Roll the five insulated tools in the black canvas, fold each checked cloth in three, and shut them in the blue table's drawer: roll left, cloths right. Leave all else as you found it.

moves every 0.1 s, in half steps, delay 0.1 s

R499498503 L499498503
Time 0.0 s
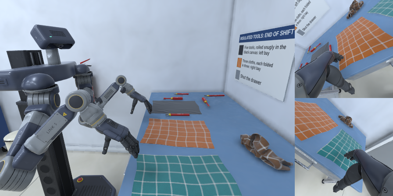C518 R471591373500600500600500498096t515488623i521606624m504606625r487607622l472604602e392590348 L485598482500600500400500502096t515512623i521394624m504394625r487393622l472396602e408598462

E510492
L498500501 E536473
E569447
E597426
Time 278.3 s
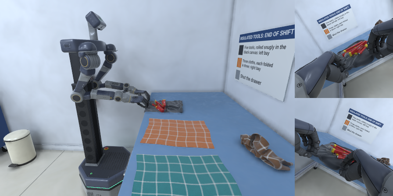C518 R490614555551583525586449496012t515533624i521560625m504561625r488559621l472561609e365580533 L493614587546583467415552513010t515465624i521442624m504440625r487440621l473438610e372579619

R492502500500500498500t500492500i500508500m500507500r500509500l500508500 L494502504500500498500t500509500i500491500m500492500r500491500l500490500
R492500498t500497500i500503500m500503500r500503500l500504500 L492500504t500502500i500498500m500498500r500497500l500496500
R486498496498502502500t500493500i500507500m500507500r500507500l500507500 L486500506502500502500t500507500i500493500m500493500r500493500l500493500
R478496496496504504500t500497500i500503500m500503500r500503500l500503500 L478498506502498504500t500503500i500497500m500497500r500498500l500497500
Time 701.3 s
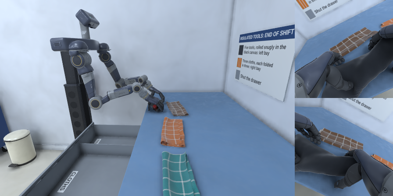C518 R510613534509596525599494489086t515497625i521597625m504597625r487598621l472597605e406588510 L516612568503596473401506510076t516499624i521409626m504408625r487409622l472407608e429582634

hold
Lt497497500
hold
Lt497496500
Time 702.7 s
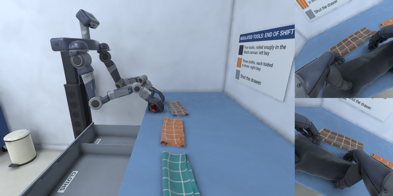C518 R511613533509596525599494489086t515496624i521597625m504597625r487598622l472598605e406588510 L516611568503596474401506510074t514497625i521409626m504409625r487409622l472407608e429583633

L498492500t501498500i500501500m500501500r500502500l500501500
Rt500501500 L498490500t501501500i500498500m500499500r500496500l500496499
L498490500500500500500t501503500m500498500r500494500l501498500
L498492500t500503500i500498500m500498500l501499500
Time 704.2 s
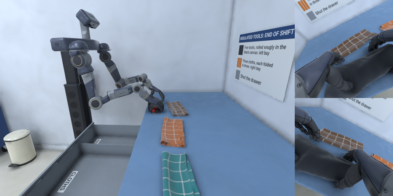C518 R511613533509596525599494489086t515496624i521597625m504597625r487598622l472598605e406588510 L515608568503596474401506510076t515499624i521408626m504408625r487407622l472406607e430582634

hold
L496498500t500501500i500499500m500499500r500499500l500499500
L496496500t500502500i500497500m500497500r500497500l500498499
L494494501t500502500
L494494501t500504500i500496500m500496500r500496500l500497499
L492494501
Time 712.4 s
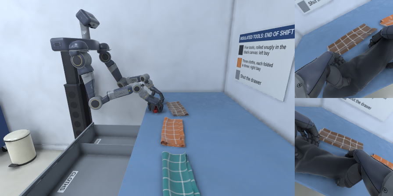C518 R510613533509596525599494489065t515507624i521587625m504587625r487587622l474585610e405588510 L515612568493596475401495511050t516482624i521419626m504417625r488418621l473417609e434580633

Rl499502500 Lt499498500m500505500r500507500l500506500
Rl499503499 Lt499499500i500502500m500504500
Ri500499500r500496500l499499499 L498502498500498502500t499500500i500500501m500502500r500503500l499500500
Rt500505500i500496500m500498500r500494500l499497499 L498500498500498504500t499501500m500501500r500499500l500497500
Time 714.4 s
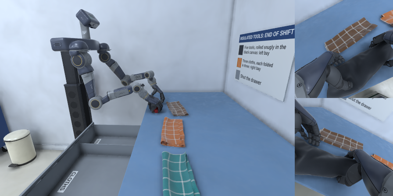C518 R510613533509596525599494489048t515515624i521577625m504578626r488572622l473576609e405588510 L514609568473593477404475510075t515498624i521408626m504408625r488407622l473409609e444574632

L496498500t500503500i500498500m500498500r500498500
L496498500
hold
hold
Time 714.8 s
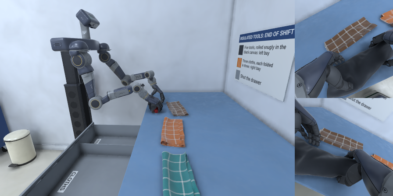C518 R510613533509596525599494489047t515515624i521576625m504578626r488571622l473576609e405588510 L514609568472593477404474510081t515501624i521406626m504406625r488405622l473405607e444574632

hold
Rt500499500i500501500m500500499r500502500l500501500
Rt500496500i500506500m500504500r500509500l500505501
Rt500493500i500509500m500508500r500512500l500512500
Rt500493500i500509500m500508500r500512500l500512500
Rt500493500r500508500
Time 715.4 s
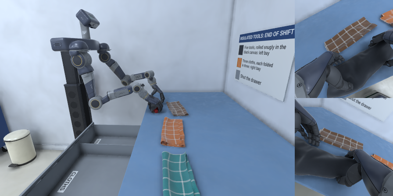C518 R510613533509596525599494489055t515512624i521582626m504582626r488579622l473583610e405588510 L514609568472593477404474510081t515502624i521406626m504406625r488405622l473405607e444574632

Rt500495500l500502500
Rt500496500
Rt500496500i500501500m500501500r500502500l500501500
Rt499496500i500502500m500502500
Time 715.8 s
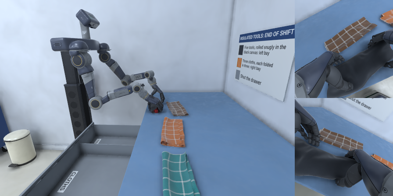C518 R510613533509596525599494489067t515506624i521587625m504587625r488587622l473590609e406588510 L514609568472593477404474510081t515502624i521406626m504406625r488405622l473405607e444574632

Rt499496500m500502500r500502500l500502499
R498498500t499495500i500503500m500503500r500503500l500503499
Rt499495500m500503500r500503500
Rt500494499i500504500m500504500r500504500l499505498
Rt500499500i500504500m500504500r500504500l499504498
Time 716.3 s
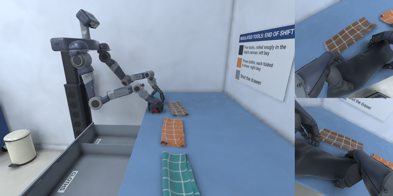C518 R510613533508596525599494489077t514499624i521591626m504591625r487591622l473592608e406588510 L514609568472593477404474510081t515502624i521406626m504406625r488405622l473405607e444574632

Rt501499500i500504500m500504500r500505500l500504498
R498496500m500503500
Rt500498500i500503500m500503500r500503499l499505498
Rt500499500
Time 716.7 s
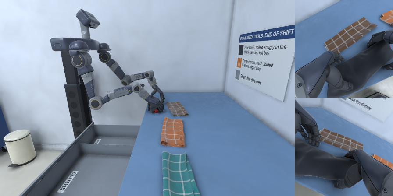C518 R510613533509596525599494489083t515497624i521595626m504595625r487597622l473593608e405588510 L514609568472593477404474510081t515502624i521406626m504406625r488405622l473405607e444574632

Rt500499500i500502500m500502500r500502500l499505498
hold
Rm500501500
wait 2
R498496500 L498494500
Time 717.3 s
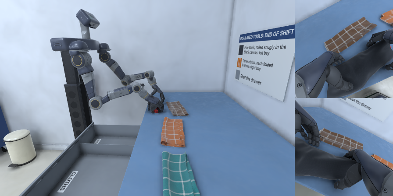C518 R510613533509596525599494489087t515496624i521598626m504598625r487599622l472599605e406588510 L514609568472593477404474510081t515502624i521406626m504406625r488405622l473405607e444574632

R498490500t500499500i500501500m500501500 L498490500500500498500
R498484500 L498484500500500496500
R498478498t500498500i500501500m500502500r500501500l500501500 L496480502499500494500i500499500m500499500r500499500
R498472496t500499500 L496476502499500492500e499498510
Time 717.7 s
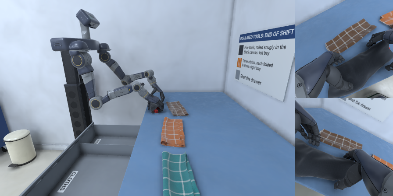C518 R510611533509596525599494489089t515495624i521599626m504599625r487599622l472599605e406588510 L514606568474594477404476510081t515502624i521406626m504406625r488405622l473405607e444574632

R497466494t500499500i500501500r500502500l500501499 L498474504499500490500
R497462492500498498500 L499474506501502490500
R499458488498494496500 L499478510501504488500i500499500
R500450476495490492500 L505480528502510484500i500501500
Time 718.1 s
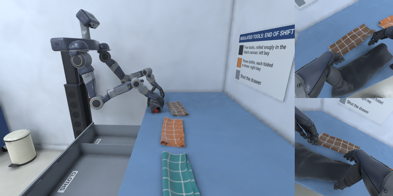C518 R510603532509596525599493491092t515493624i521600625m504600625r487601622l473597606e408587510 L514601569481595477402483511082t515502624i521405626m504405625r487404622l473405607e443574634

R502442464491484489500 L511478545506516481500i500499500r500501500
R504448457489480487500 L514482557508516479500t500495501i500501500m500501500
R505462455491480487500t500501500i500499500r500498500l499502499 L516488559506516477500t500499500
R508480459497478486500t500506501i500498500m500499500 L516494555502518480500t500496500
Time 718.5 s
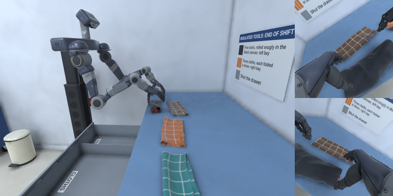C518 R511592524515597520599484504092t515493624i521600625m504600625r487601622l473597606e411586508 L517597580493598482402497521079t515499625i521405626m504405625r488405622l473405607e439576639

R510494463503474486500t500503500i500497500m500497500r500498500l499501499 L515496549498518482500t500492500i500503500m500502500
R512502465504472483500t500506501i500497501m500498500r500498500 L514500543494516484500t500502500i500500499m501500500
R515502466504472483500t500501500i500498500m500497500r500497500l499501500 L514500541494516484500i500499500m500499500e478502520
R517502468504474483500t500503500m500499500 L514502541494516484500m500499500
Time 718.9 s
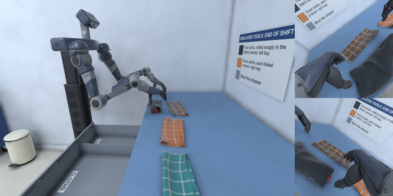C518 R514591516521595524593473523083t515499625i521597626m504598625r487598622l473595607e411586505 L522597590504598480406511534076t515497625i521407625m504406625r488405622l473405607e432578643

R521504468504474483500t500509501i500496500m500498500r500497500l500501500 L516502541494516484500
R523508469504472483500t500499500i500501500m500499500 L516504539496516484500
R525510471504472483500t500504500i500497500m500497500r500497500l500498501 L516506537496516484500
R527514471504474483500t500498499i500499500m500497500 L516508535494516484500
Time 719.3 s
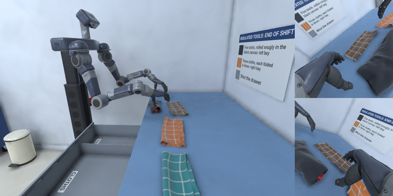C518 R520592510527591533583461540078t515502625i521595626m504596625r487595622l473595607e416584500 L526598599513596476413523545080t515500625i521405626m504406625r488405622l473405607e428579647

R529518473504474483500t500501500m500499500r500497500l500498501 L515508533494516484500
R532522477504472483500t500509500i500495500m500496500 L517512530496516482500
R534524478504474483500t500501500i500497500r500498500l500498501 L517514526496516482500
R532524481505476485500 L514514523497516486500
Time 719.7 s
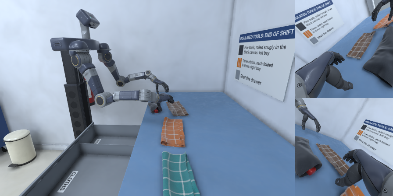C518 R527597504530586542567450554068t515508625i521590626m504592625r487592622l473593608e424578494 L530600605521593470423535554080t515500625i521405626m504406625r488405622l473405607e426578649

R527522485503480488500t500500499i500500499r500498500 L512512517497512488500
R519518490501486492500t500499499m500499500r500499500 L507510511497508490500
R512512497501490494500t500504500i500499500m500497500 L503506508497506494500
R504506500t500498500m500499500 L500502504
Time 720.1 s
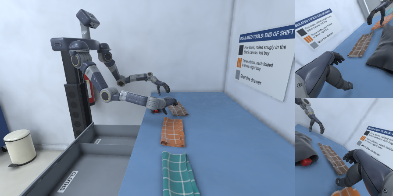C518 R533601502531582549555443561068t515506624i521589625m504590625r487590622l473592608e435569489 L533603609526590466431542559080t515500625i521405626m504406625r488405622l473405607e427578649

hold
Rm500501500
hold
R496498500r500499500l500499500
R492498503 L496496496500498500500
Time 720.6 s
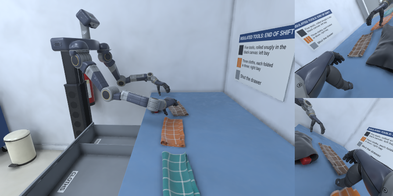C518 R533602502531581549554442562069t515505624i521589626m504589625r487590622l473592608e437567489 L533603609526590465431543559080t515500625i521405626m504406625r488405622l473405607e428578649

R484500506502498498500i500501500r500498500l500499500 L493494493500496502500
R475500511t500505500i500498500m500499500 L489492489503492506500t500495500i500502500m500502500
R467502513504498496500t500503500m500497500r500497500l500498501 L486490485503488508500t500501500i500500499m500499500e494500505
R462502518504496496500t500504500i500499500m500498500 L484488480501486510500i500499500m500499500
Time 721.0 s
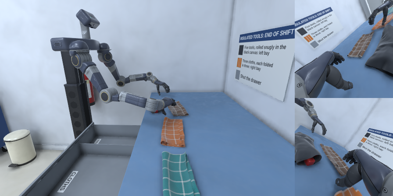C518 R530602503531581550552441562066t515507624i521588626m504589625r487588622l473590608e434570490 L532602607525591468428540556077t515498625i521406626m504406625r488405622l473405607e426578649

R458502520504496496500t500511500i500495500m500496500r500497500l500496501 L481488476501484512500
R460504520503496494500t500501500i500501500m500499500l500497500 L479488472501484512500
R464506520505496493500t500506500i500496500m500497500r500497500l500497500 L479488472501484512500r500499500
R470504519506496495500t500498500m500497500 L479488472501484512500
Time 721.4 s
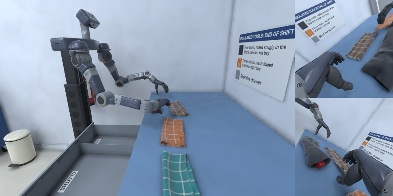C518 R522603508534578553548437562058t515513625i521586626m504585625r488585622l473586609e427577494 L528600602521594471418533547082t514501625i521405626m504405625r488405622l473405607e424579648

R476506521504496496500t500503500i500499500m500499500r500497500l500498500 L479488472501484512500m500499500l500498499
R480506520504496496500t500510499i500496500m500497500 L479490470499482512500
R484504520504496498500t500501500i500499500m500499500r500498500l499498500 L479492468499480512500t500501500i500499500r500499500
R486506520504496498500t500504499i500495499m500496499 L477492470497480514500l499498499
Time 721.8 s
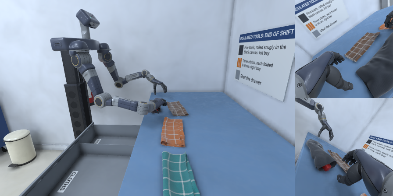C518 R517604512534575556544434561048t515519624i521582626m504582625r488582622l473584609e422580497 L523598596515595474410524536082t515502625i521405626m504404625r487404622l473405607e423581645

R486506520t500495500i500498500m500497500r500498500l500498500 L475492470497480514500m500499500
R488506519504498498500m500498500l500499500 L475492468497480512500
R492506517504498498500i500499500m500499500l500499500 L477492468497480510500
R493506515502498498500t500499500i500499500 L479494470497484510500
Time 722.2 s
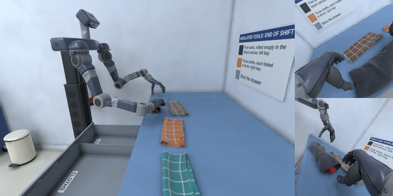C518 R515606516535573559542432560049t515516624i521579626m504579625r488580622l473582609e420582499 L518596589510596474403516521084t514503625i521404626m504404625r487403622l473406607e424582641

R495504513502498498500t500501500r500499500 L481496474499486510500t501501500r500499500l499497499
R497502510t500500501 L484496482499490508500
R497502506t500500501 L489498489498494504500
Rt500499500 L493498495
